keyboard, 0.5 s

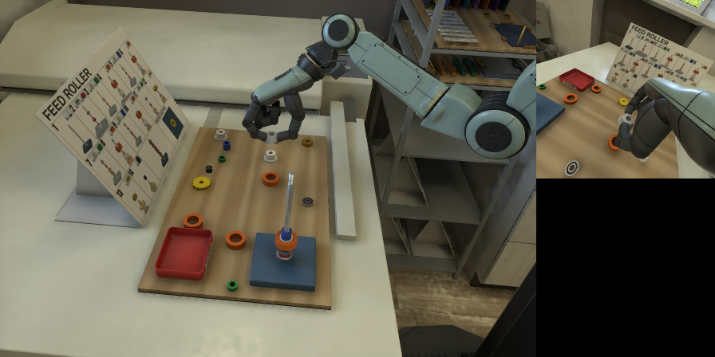R 24 529 769, -4 96 -26, -100 -4 3, 8, tips 22 36 129, 24 74 131, 8 54 76, -13 52 67. Base. Camera 663, 2 64 77, 100 -3 0

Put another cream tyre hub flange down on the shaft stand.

> d12 r59 s102 x8
